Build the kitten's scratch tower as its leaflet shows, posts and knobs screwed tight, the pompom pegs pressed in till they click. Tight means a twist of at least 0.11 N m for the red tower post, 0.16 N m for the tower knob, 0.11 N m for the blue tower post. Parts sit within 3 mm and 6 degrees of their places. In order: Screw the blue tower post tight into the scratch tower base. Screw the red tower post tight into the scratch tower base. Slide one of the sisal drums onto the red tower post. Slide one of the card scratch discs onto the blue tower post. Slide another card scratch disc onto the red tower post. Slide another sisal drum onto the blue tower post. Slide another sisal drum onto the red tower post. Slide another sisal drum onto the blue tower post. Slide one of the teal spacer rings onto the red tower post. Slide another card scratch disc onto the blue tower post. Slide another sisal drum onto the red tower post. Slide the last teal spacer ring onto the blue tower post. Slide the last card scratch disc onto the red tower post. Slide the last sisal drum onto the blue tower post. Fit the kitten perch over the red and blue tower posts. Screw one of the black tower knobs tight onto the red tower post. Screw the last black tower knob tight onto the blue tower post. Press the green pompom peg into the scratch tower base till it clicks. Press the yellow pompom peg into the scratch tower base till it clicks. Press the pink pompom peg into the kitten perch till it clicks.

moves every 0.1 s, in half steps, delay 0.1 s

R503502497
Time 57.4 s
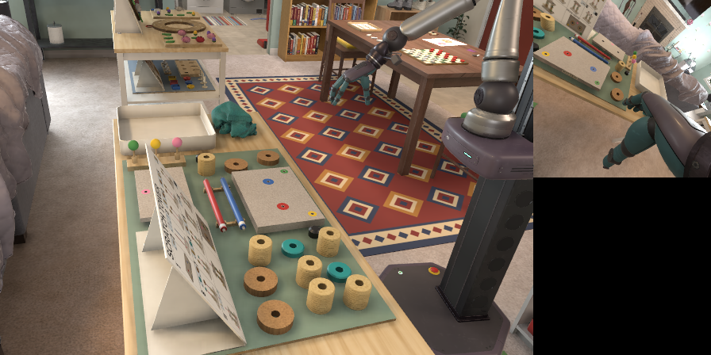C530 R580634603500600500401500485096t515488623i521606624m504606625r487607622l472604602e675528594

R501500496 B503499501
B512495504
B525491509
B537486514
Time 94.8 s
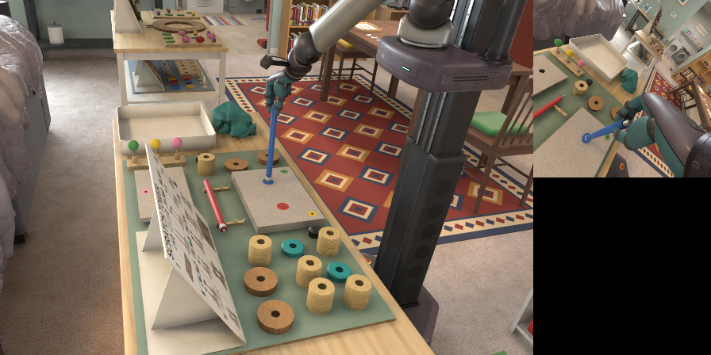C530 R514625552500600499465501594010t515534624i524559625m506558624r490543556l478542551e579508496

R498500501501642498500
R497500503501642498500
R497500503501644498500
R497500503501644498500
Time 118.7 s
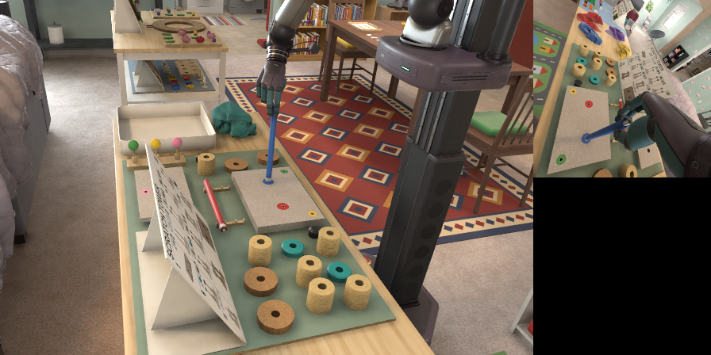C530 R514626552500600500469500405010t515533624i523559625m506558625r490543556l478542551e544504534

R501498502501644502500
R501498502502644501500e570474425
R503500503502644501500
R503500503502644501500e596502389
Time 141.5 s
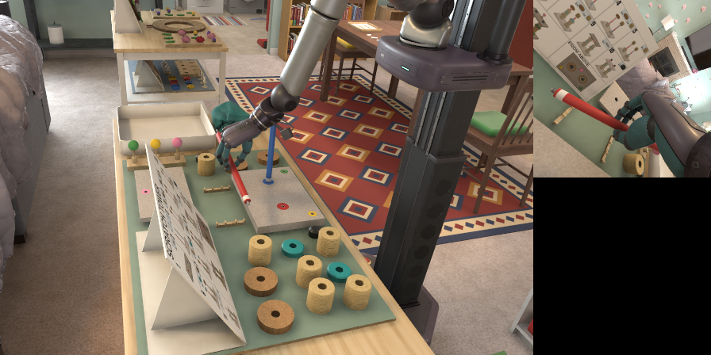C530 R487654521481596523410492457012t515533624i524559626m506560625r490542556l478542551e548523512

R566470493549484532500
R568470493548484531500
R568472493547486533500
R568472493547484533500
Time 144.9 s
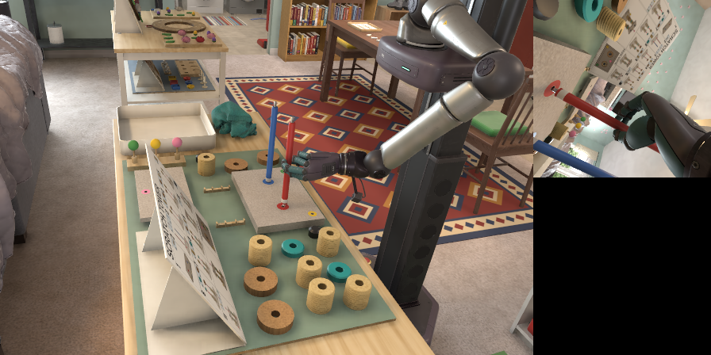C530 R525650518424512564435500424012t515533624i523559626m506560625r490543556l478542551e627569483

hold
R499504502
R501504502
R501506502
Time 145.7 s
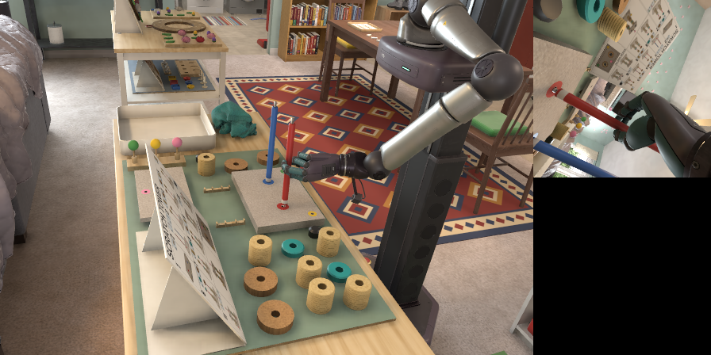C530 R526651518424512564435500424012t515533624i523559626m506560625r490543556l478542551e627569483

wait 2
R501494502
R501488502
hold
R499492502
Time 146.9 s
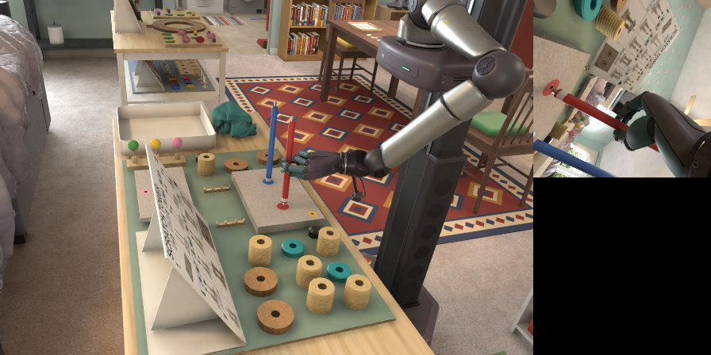C530 R526649518424512564435500424012t515533624i523559626m506560625r490543556l478542551e627568482

R497506497
R498506499
hold
R501504502
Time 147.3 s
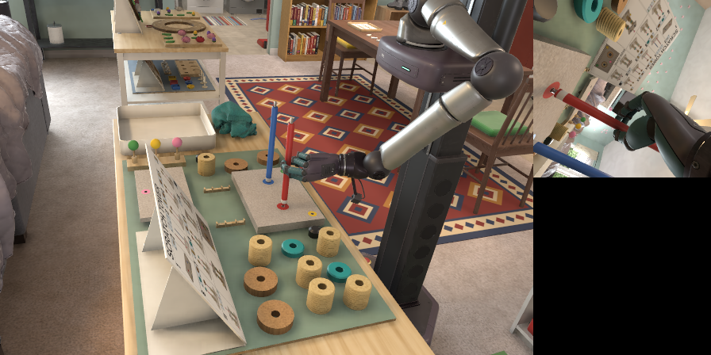C530 R525650517424512564435500424012t515533624i523559626m506560625r490543556l478542551e626569482

R501504502
R501506502
hold
R501498502
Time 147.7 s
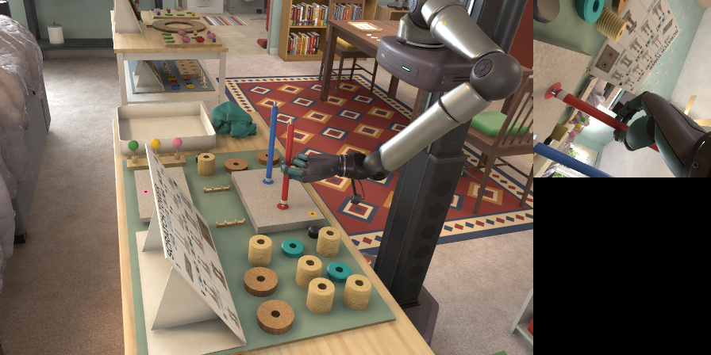C530 R525651517424512564435500424012t514533624i523559626m506560625r490543556l478542551e626569483

Rt504519494
hold
hold
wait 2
R499494502
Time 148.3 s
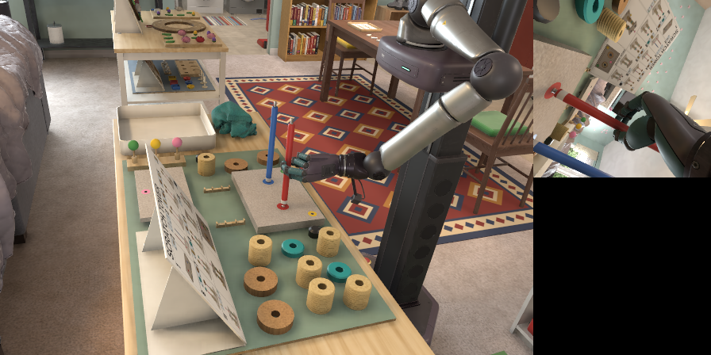C530 R525651517424512564435500424012t515533624i523559626m506560625r490543556l478542551e626569482

R499488502
hold
hold
hold
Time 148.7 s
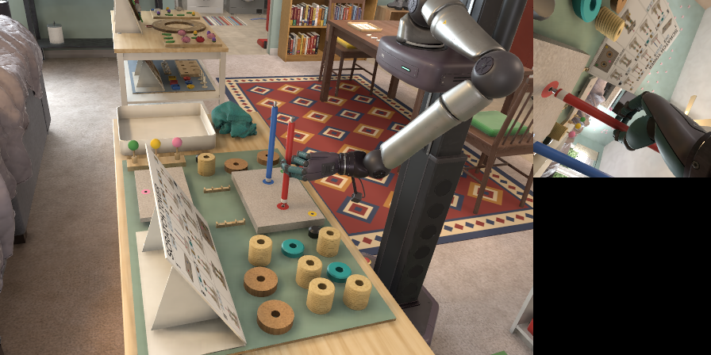C530 R525650517424512564435500424012t515533624i523559626m507560625r490543556l478542551e626568482

hold
R501500502
R503502503
R505504503
R503504503
R501504502
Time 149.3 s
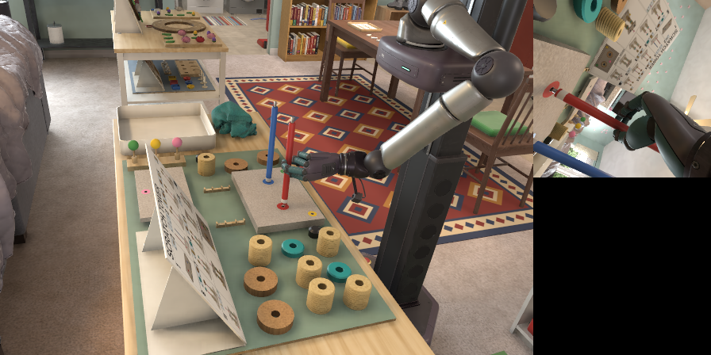C530 R526650517424512564435500424012t515533624i523559626m507560625r490543556l478542551e626568482

R501504502
R501504502
R501504502
R499504502
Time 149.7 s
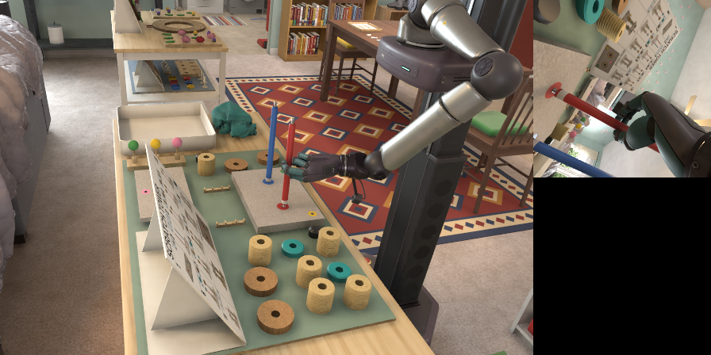C530 R526651517424512564435500424012t515533624i523559626m506560625r490543556l478542551e626569482

R501506502
R501498502
R501498502
hold
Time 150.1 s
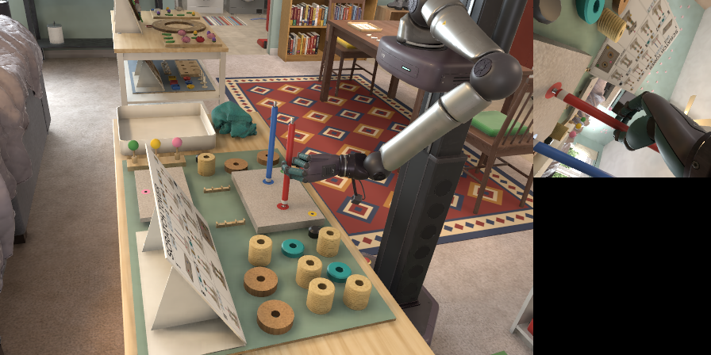C530 R526651517424512564435500424012t515533624i523559626m506560625r490543556l478542551e626569482

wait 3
R501494502
R501488502
hold
R499492502
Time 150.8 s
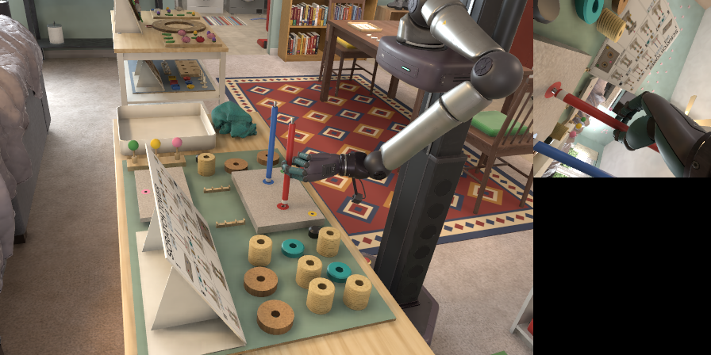C530 R526650517424512564435500424012t515533624i523559626m506560625r490543556l478542551e626568482

hold
hold
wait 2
R498502501
R495504503
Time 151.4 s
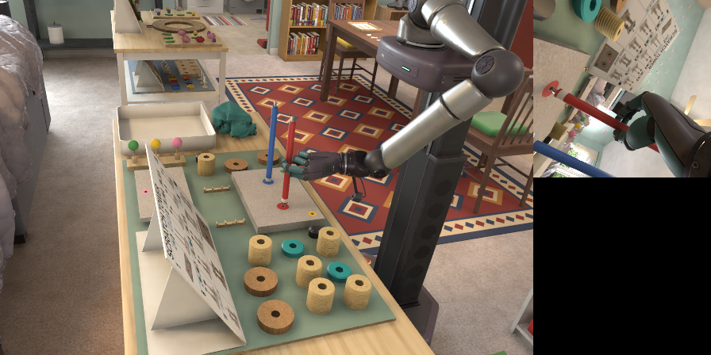C530 R526649517424512564435500424012t515533624i523559626m507560625r490543556l478542551e626567482

R495506503
hold
R499504502
R501504502
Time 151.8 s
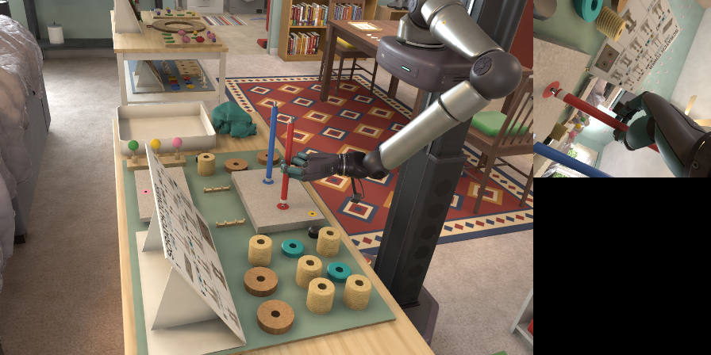C530 R525650517424512564435500424012t515533624i523559626m507560625r490543556l478542551e626568482

R501504502
R501504502
R501504502t504519494m499493498
R501504502
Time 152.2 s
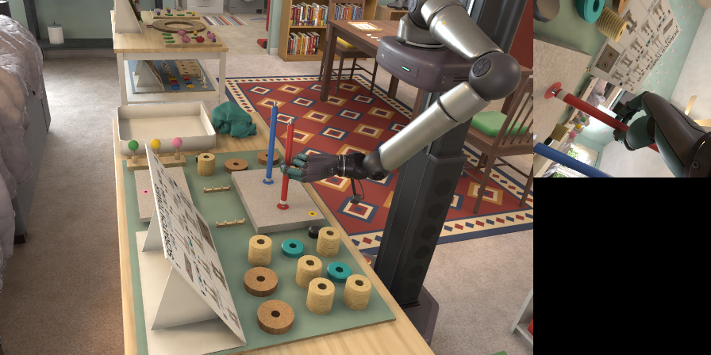C530 R525651517424512564435500424012t515533624i523559626m507560625r490543556l478542551e625569482

hold
hold
R499500502
hold
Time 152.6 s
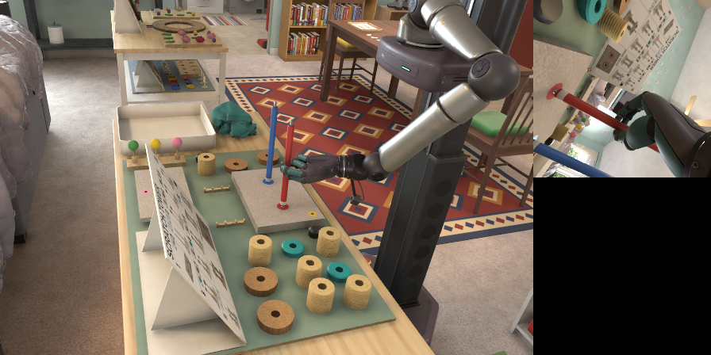C530 R525652517424512564435500424012t516532625i523559626m506559625r490543556l478542551e625569482

hold
Rt502510497i499494498m500497499
Rt500501500i500501500m500501500
Rt500498500i500502500m500502500
R499494502t500496500i500504500m500505500
R499472502t500491500i500512500m500510500r500499502l500499501
R501444502t500490499m500510500r500500504l501497503
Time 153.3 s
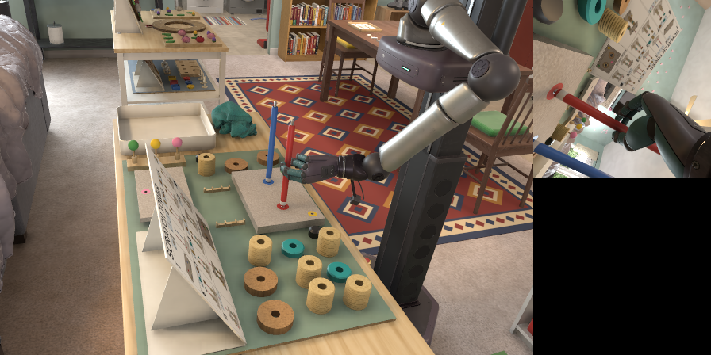C530 R525652517424512564435500424017t516528625i523561626m506561625r490543556l478542551e625569482

R501410502t500495500r500499504l500499504e529430491
R501388502499498498500r500498507l500499503
R499382502486494482500t500502500r500498505l501499506
R499390504474492466500r500499504
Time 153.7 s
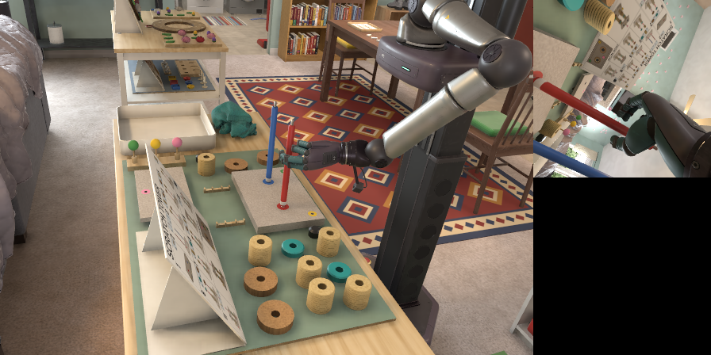C530 R525639517424513564436500423035t515521625i523572626m506571625r490542561l478540554e629559481

R497408510463492451500r500500502
R498426514461492446500e420316512
R498438514460490442500r500500501
R497444512456488441500
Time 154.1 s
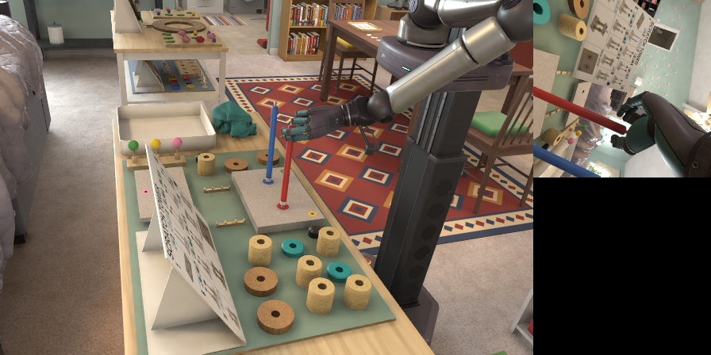C530 R525623517427541555440501420034t515522625i523572626m506571625r490540565l479539559e627533481

R495444509456486439500
R495454509467474444500
R496468507482456450500
R497482505495442457500
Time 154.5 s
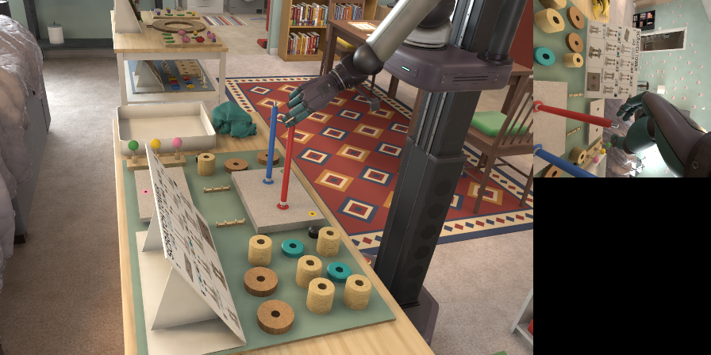C530 R525616518445575536447502415034t515522625i523572626m506571625r490540566l479539559e597497497

R499490504500436461500
R497494503501434465500
R495494505501434467500
R493494504502436468500e442488569
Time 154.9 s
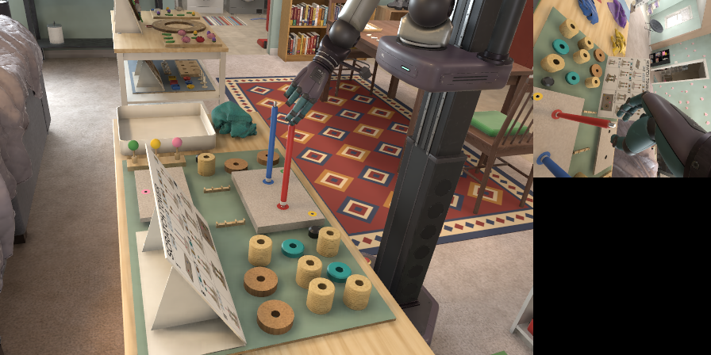C530 R525614518455588518480510402034t515522625i523572626m506571625r490540566l479539559e578483519

R493494504503434466500e456508532
R495498503504428462500
R495500505505422458500
R492500506508418456500
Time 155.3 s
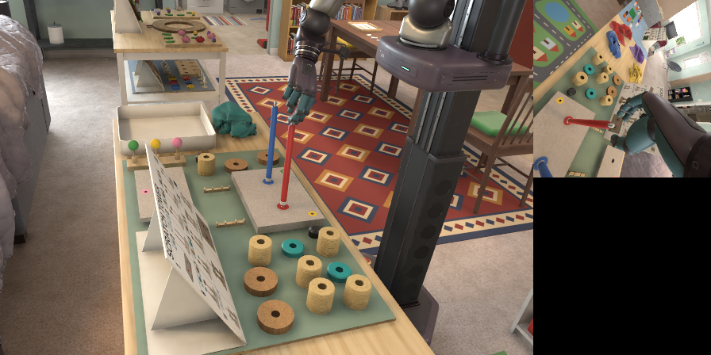C530 R524613518469595504521511403034t515522625i523572626m506571625r490540566l479539559e569483527

R494500507508414455500t500505500i501495500m500496500
R497502505508412463500t500505499i500496499m500498499
R497506503508410471500t500504500i500496500m500497500
R499510502505408483500t500504499i500497499m500498499
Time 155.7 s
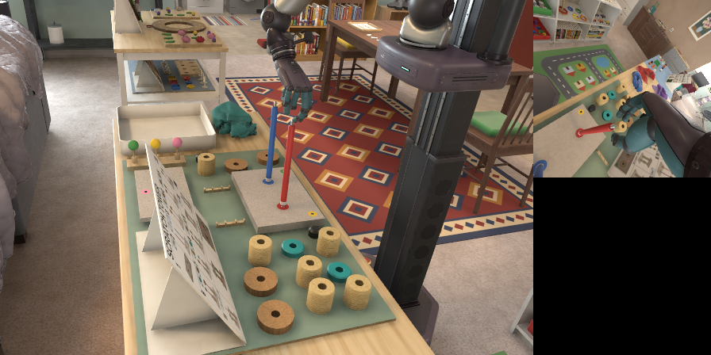C530 R524613518493600499566504425028t516526624i524568626m506569625r490540566l479539559e560492525

R500512500502404492500t499498500i501500500m500501500
R502514501501404498500t500504499i500497499m500498499r500500499
R502516501500406500500t500499500i500501500m500500501r500500501
R502524501500418500500
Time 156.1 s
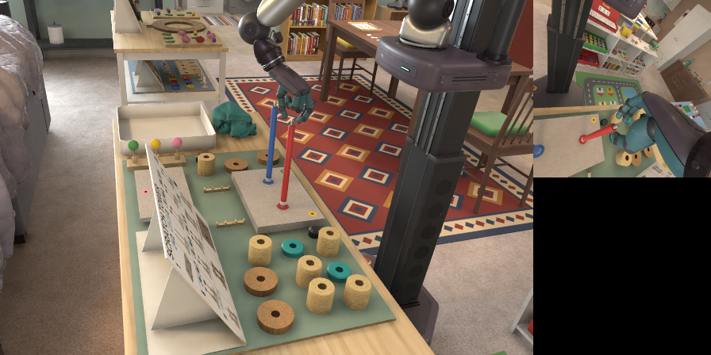C530 R524615518500600500596500472025t515527624i524566625m506568625r490540566l479539559e557500519

R500532500500430500500r500500501
R501542502501448498500e508546456
R501546502500462500500t500504501i500495501m500494500e509550453
R501534502500478500500t500509501i500490501e510538463
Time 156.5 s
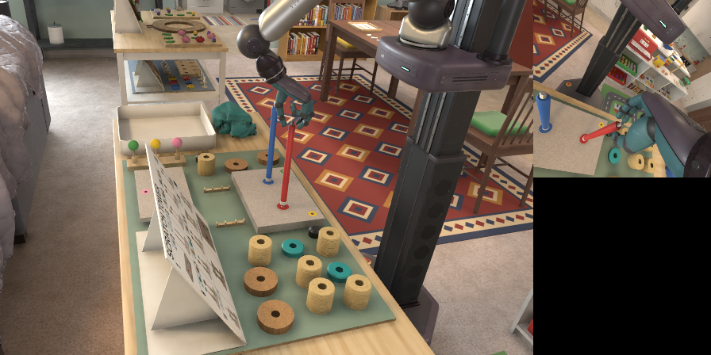C530 R524620518500600500599500516025t515527624i524567625m506567626r490540567l479539559e558506513

Rt500506501i500495500m500494500
Rt500505500i500494499m500494500
Rt500503498m500498499r500500499
Rt500508497i499492498m500497498r500500497l500501499
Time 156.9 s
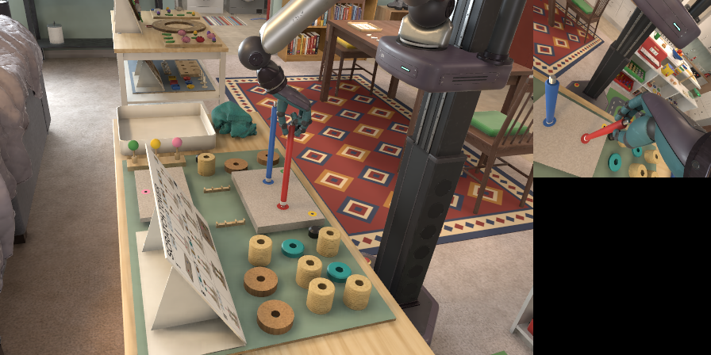C530 R524625518501600500597499526013t515533625i524561626m506561626r490540567l479539559e559511508

Rt501510497m500497498l500500497
Rr500500497
Ri498493498m500496498r500500497l501500497
Rt501509497r500500497
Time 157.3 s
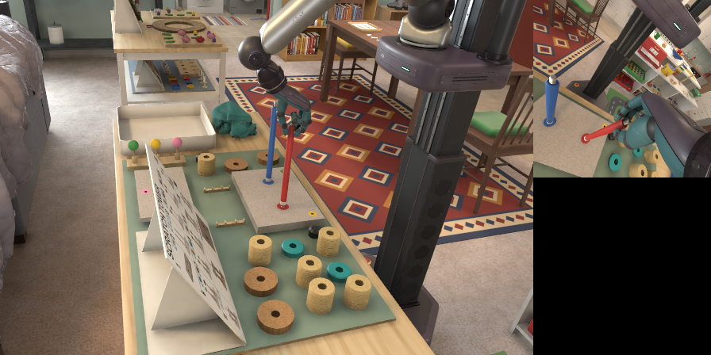C530 R524625518501600500597500526010t515534624i525560626m506560625r490540563l479539557e559511508

Rr500500497l501501498
Rr500500497l500500498
hold
Rr500501497l500500498
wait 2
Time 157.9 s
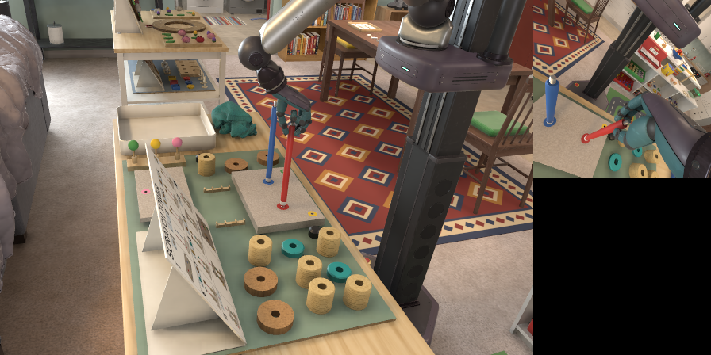C530 R524625518500600500597500526010t515534624i524560626m506560625r491541558l479539553e559511508

R501498502500548500500r499501499l500501499
R501498502500596500500
R501498504500634500500
R501498504500642500500m500497499r500501499l500501499
